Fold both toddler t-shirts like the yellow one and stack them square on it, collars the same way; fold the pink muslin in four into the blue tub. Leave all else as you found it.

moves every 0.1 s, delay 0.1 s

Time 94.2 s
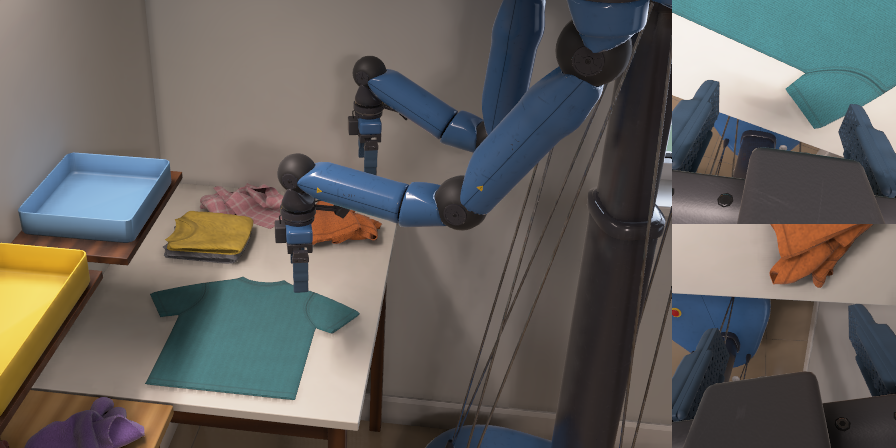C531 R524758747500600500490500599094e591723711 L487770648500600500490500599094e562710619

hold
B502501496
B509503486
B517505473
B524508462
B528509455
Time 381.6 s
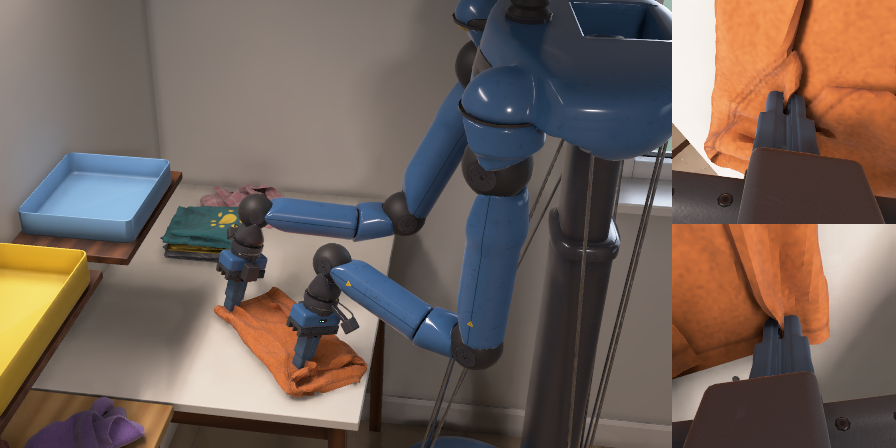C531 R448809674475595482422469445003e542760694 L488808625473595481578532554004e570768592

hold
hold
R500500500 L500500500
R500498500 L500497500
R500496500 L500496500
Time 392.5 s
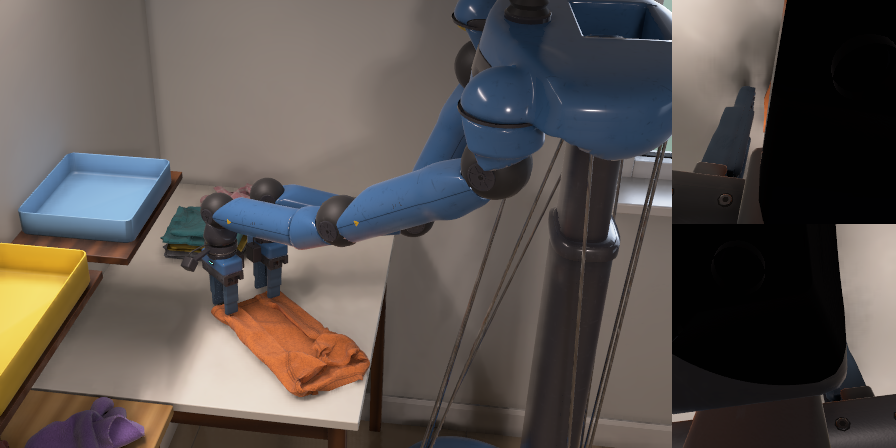C531 R467807688497599489441507580043e548762698 L445807673501600492559493420044e509728634

hold
hold
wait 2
R500500499 L500501500
R500502499 L501503500
R500503500 L500503500
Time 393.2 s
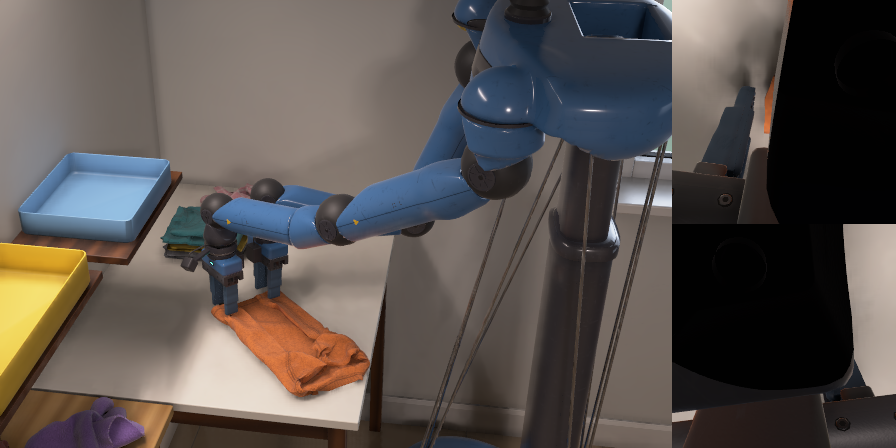C531 R467808688497599489441507580043e548762698 L445807673501600492559493420044e508728634

R500503500 L500503500
R500502500 L500503499
R500502499 L501503499
R500503499 L500503500
R501502500500500500494 L500503500500500500493
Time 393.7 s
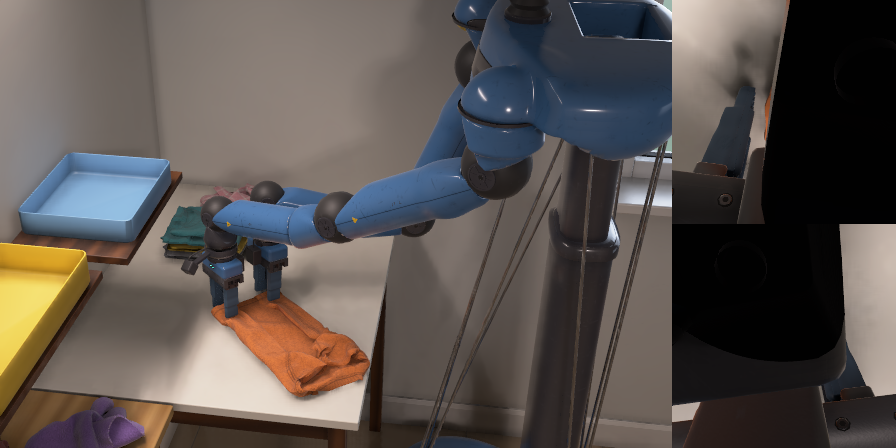C531 R467809688497599489441507580043e548762698 L445809673501600492559493420044e508727634

hold
R500500500
hold
hold
R500501500 L500502500
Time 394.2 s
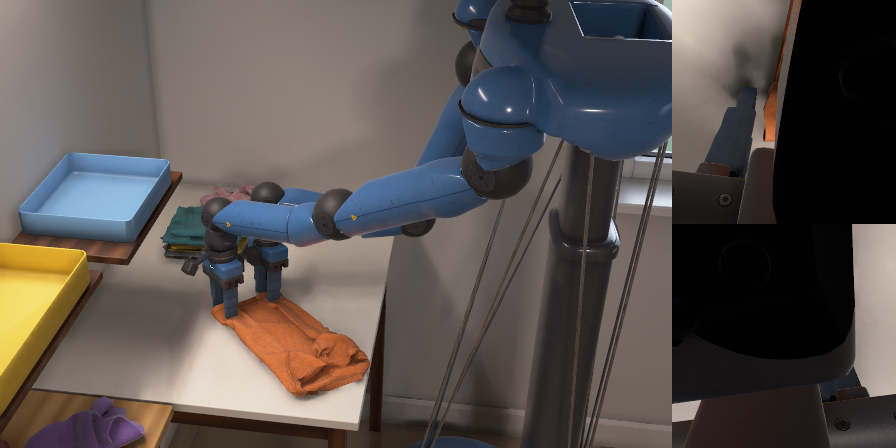C531 R467809688497599489441507580038e548762698 L445810673501600492559493420037e507726635

R500501500500500500492 L500502500500500500490
L500503500500500500490
R499502500
hold
R499502500500500500490 L500504500501500500492
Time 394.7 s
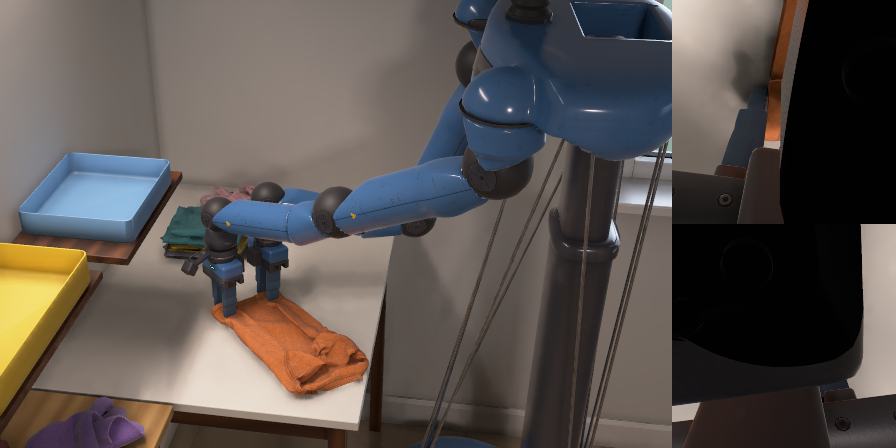C531 R467809688497599489441507580030e548762698 L445810673501600492559492420027e507725635

R499502500500500500490
hold
hold
R499502501500500500493 L500505500500500500492
hold
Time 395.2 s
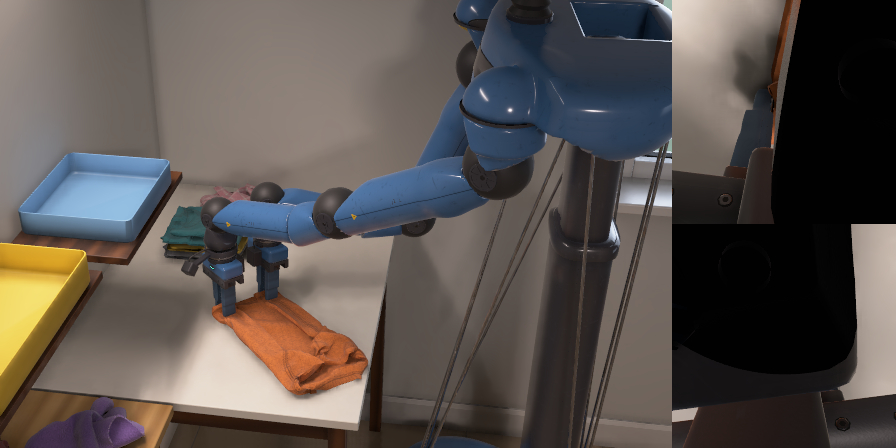C531 R467809688497599489441507580014e548762698 L445810673501600492559493420015e507725635

R499503501501500500494 L500504500500500500493
L500504500500500500493
R500503500500500500500
hold
R500503501
hold
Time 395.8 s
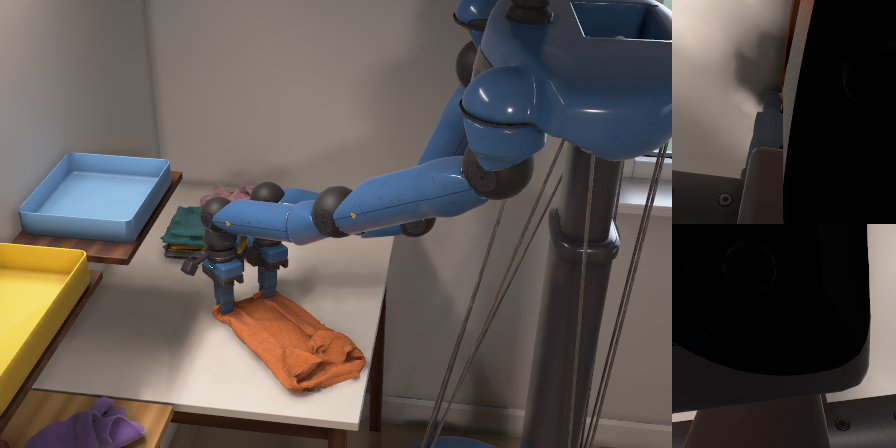C531 R467809688497599489441507580007e548762698 L445809673501600492559493420007e506724635

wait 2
L501503499
hold
L500504500
hold
R500502501
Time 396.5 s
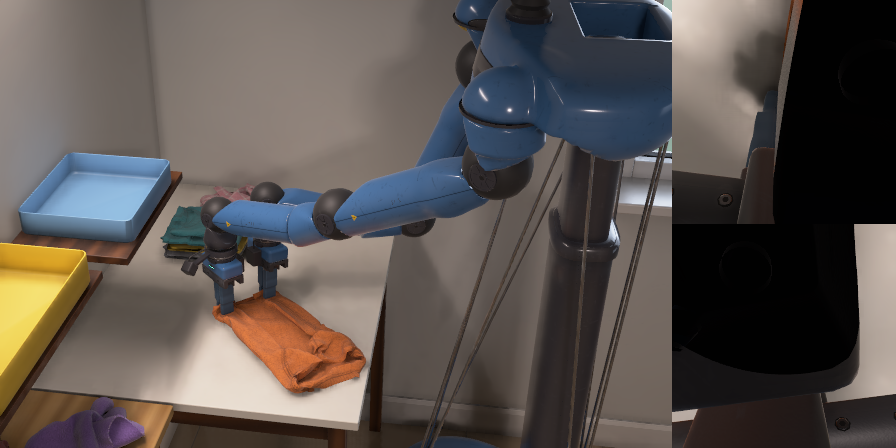C531 R467809688497599489441507580007e548762698 L445809673501600492559493420007e507725635

hold
R500503500
R500503500
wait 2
L500503499
hold
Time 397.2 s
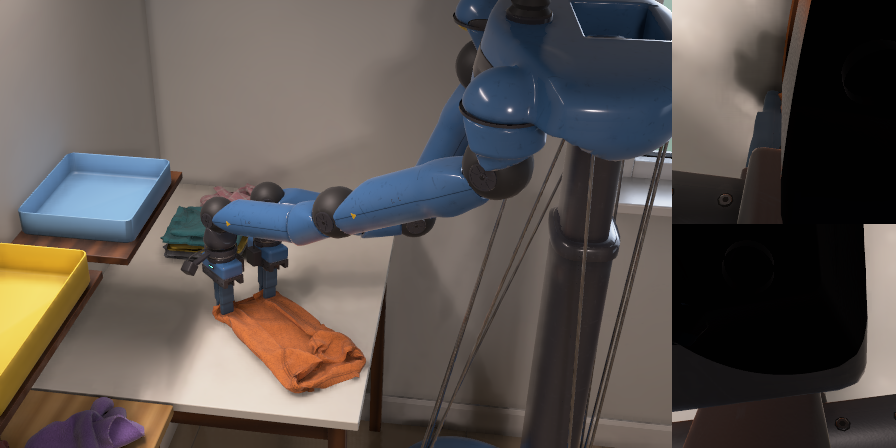C531 R467809688497599489441507580006e548762698 L445809673501600492559493420007e507725635

hold
hold
hold
L501504500
hold
hold
L500503499
hold
hold
R500502500
hold
hold
R500503501
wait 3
L500504500
hold
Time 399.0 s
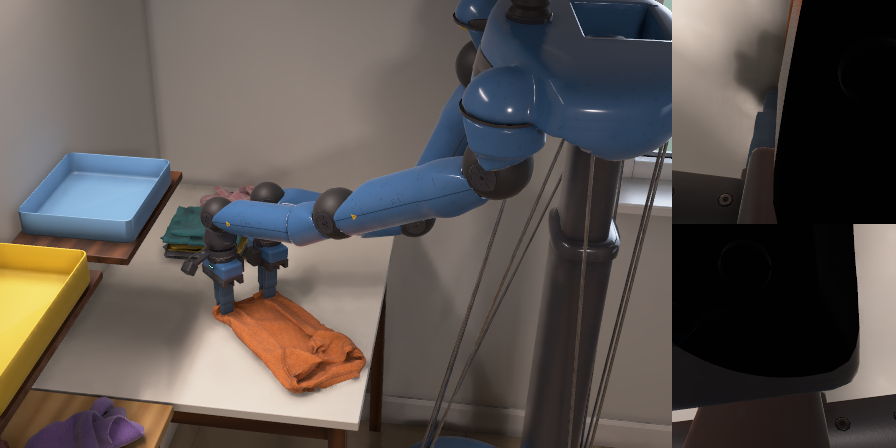C531 R467809688497599489441507580006e548762698 L445809673501600492559493420007e507725635

L501503499
hold
hold
hold
L500504499
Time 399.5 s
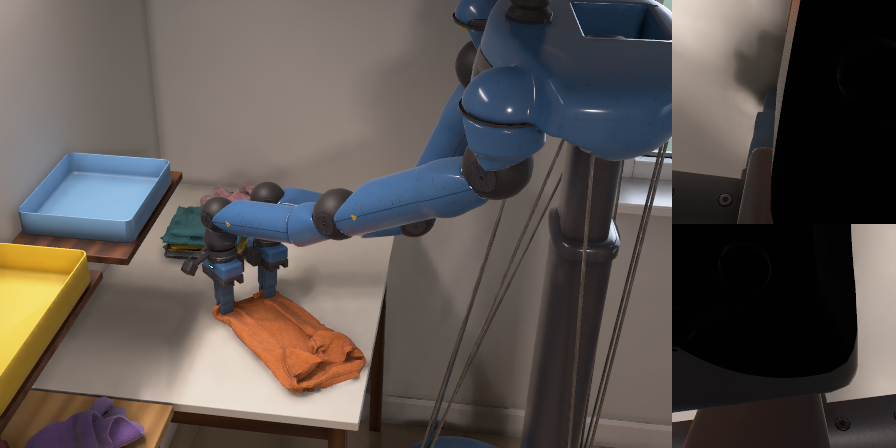C531 R467809688497599489441507580006e548762698 L445809673501600492559493420006e507725635

hold
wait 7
R500503500
L501503499
hold
L500504500
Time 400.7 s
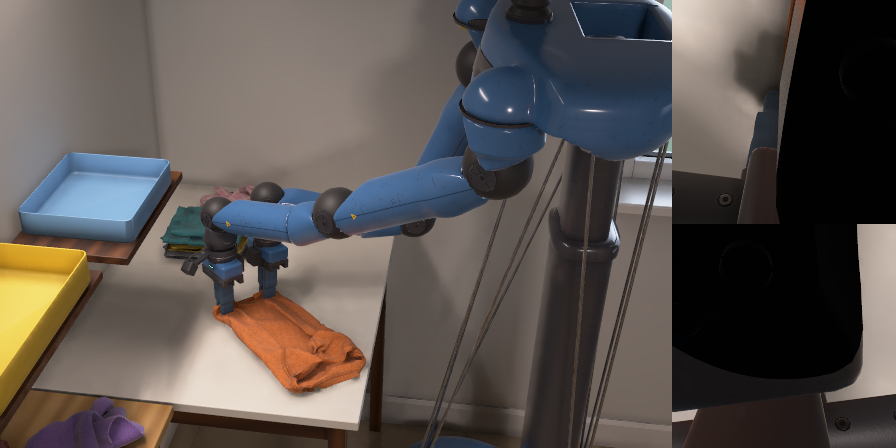C531 R467809688497599489441507580006e548762698 L445809673501600492559493420006e507726635

hold
hold
hold
R501499499502500501500 L501500498502500502500
R502495497504500503500 L503496495504500503500
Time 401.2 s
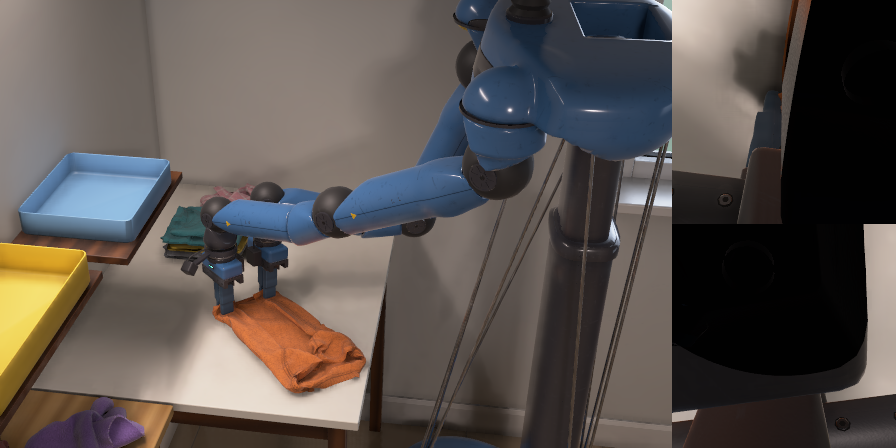C531 R467809688497599489441507580006e548762698 L445809673501600492559493420007e507725635

R504491494505500505495 L506492491506500504500
R506487492507500507500 L508488489508499506500
R508486490507499507500 L510486487508499506500
R508484489507499507500 L510484487508500506500
R509483488507500507500 L510483487508500506500
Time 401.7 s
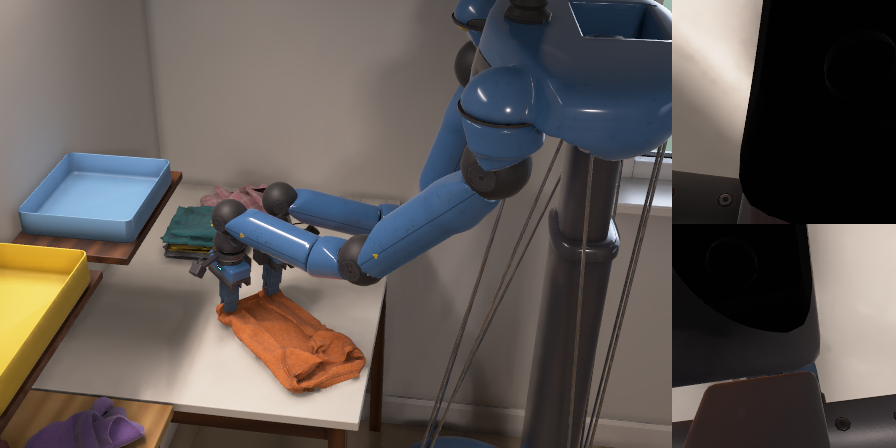C531 R470804684487599500440492580005e554764696 L448804668492600504560508420005e520746623

R510482487507500507500 L510482486508500506500
R510482486507500507500 L510481485508500506500
R511482486507500507500 L511481485508500505500
R511483486506500506500 L511482486506500504500
R510484486505500504500 L511483486505500504500
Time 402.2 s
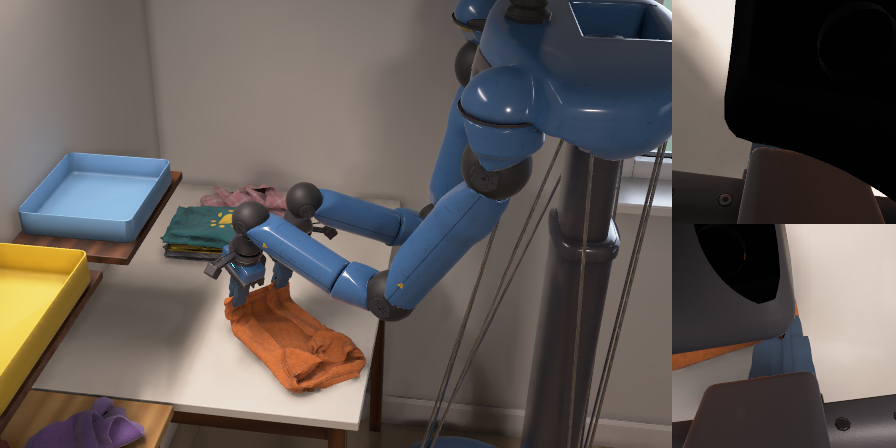C531 R476793676472595514443472577004e563766693 L455793660480596521557528423005e535758611

R510484487504499503500 L510484486504500503500
R509484487504499503500 L510485487504500503500
R509485487504500504500 L510485487505500503500
R509486487504500504500 L510486487505500503500
R509488489503500503500 L508488489503500503500
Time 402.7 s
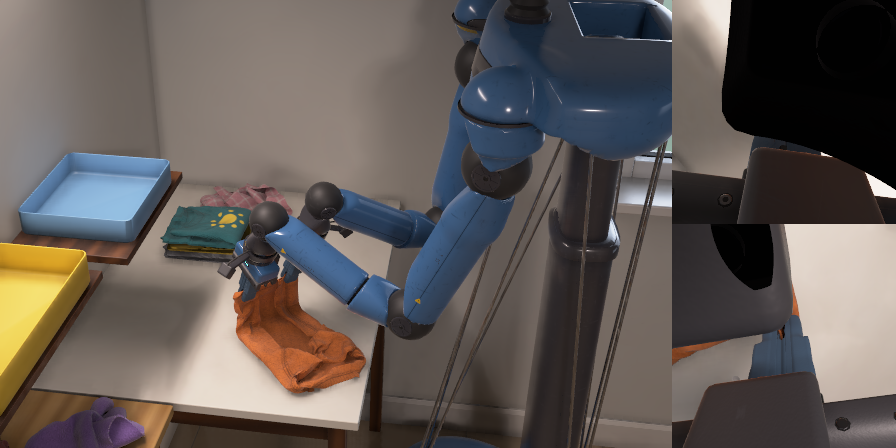C531 R481784669465591521445462574004e565766691 L460784653474592529555539426005e543763604

R506491492503500502500 L506492492502500502500
R503496496 L503496496
hold
hold
hold
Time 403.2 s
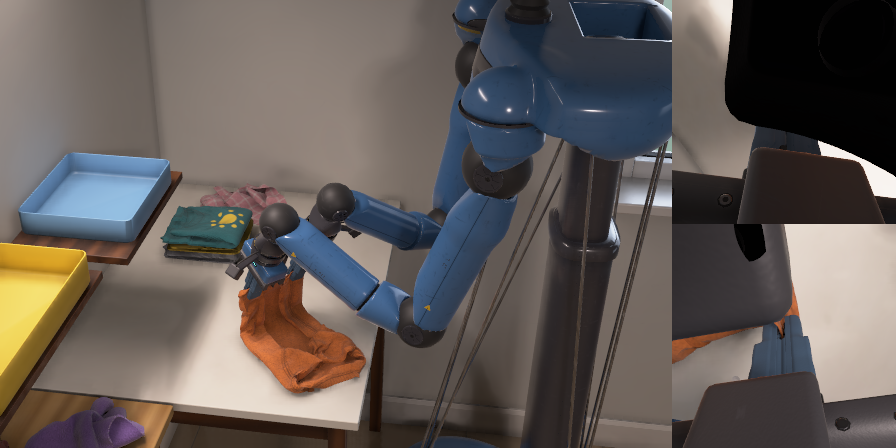C531 R484781666463590524446458573004e565766690 L463781650472591531554542427005e545763603

hold
hold
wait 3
B498503500
B491510500
B483519500
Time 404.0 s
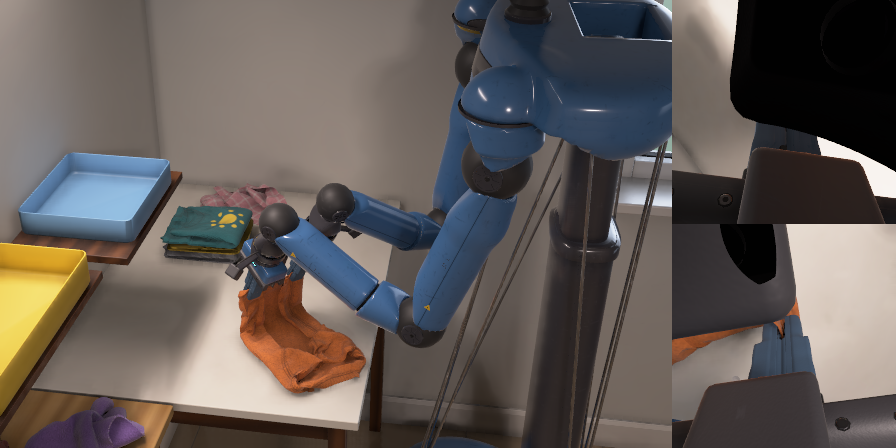C531 R484782665463590524446458573004e565766689 L463782649472591531554542427005e545763602

B478525500
B478526500
B481521500
B489512500
hold
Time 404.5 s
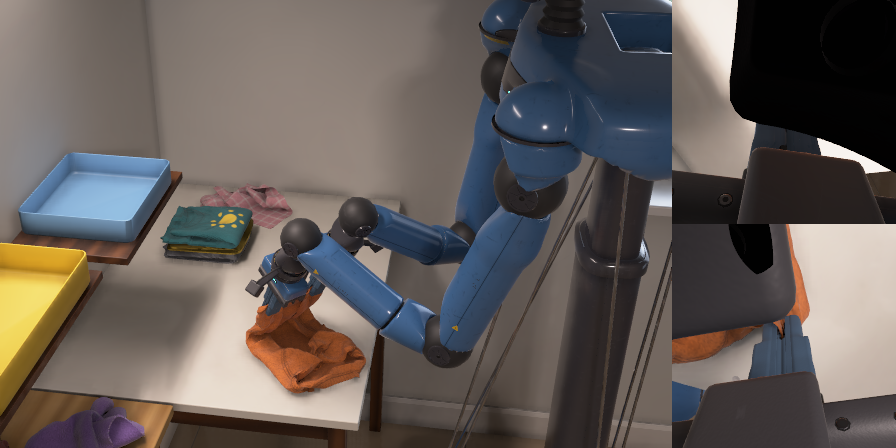C531 R495781651463589525446457572004e575766676 L474781634471590532554543428005e555763589

hold
hold
hold
L502498497
hold
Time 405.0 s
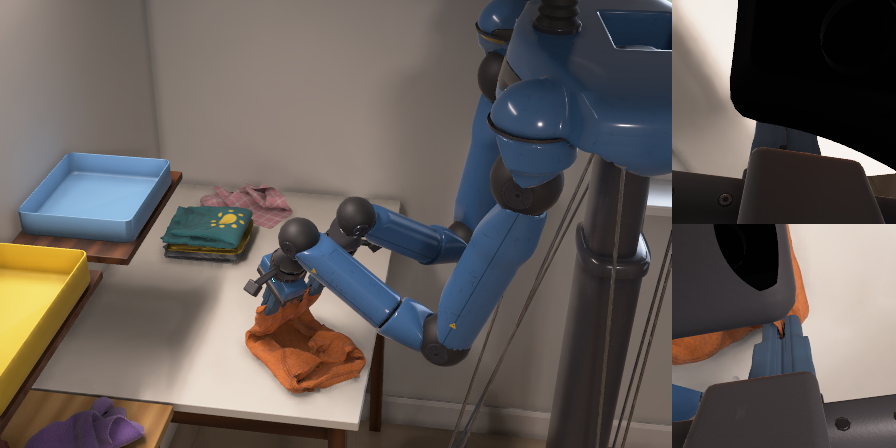C531 R494781652463590524446458573004e575766676 L473782636472591531554542427005e555763589

hold
hold
hold
hold
hold
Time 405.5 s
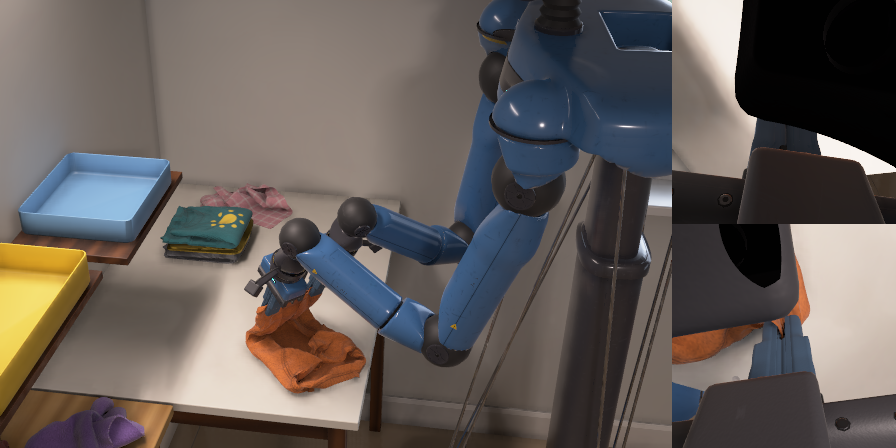C531 R494781652463590524446458573004e575766676 L473781636472591531554542427005e555763589

R504500495 L504500495
R507501491 L507501492
R509503488 L509503489
R511504486 L511504486
R512505485 L512505485500501499500
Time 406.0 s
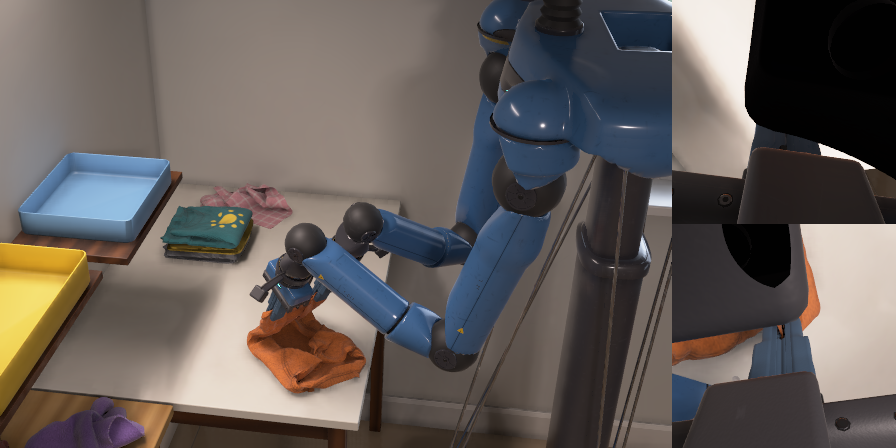C531 R497782648463590524446458573004e576766675 L476782632472591531554542427005e558764587

R511506485499500500500 L511506486
R510508486499500499500 L510508487500500499500
R510510487499500498500 L510510487499500498500
R510511488499500498500 L510511487
R509510489499501498500 L509510488499500498500
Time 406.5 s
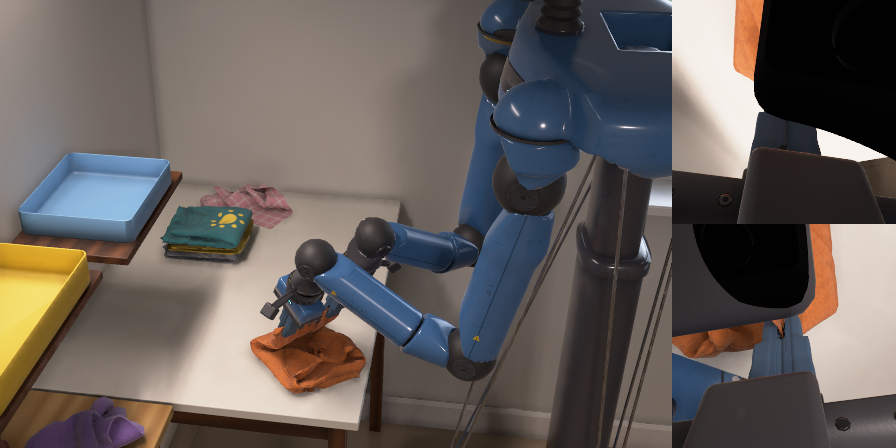C531 R504787639465591523445460573004e579766675 L483787623474592531555540427005e567766582

R509510489499501498500 L509510489499501498500
R509510489498500498500 L509510489498501498500
R509510489498500498500 L508510490498500498500
R508511490498500498500 L508510491499500498500
R507511492499500498500 L507511491499500498500
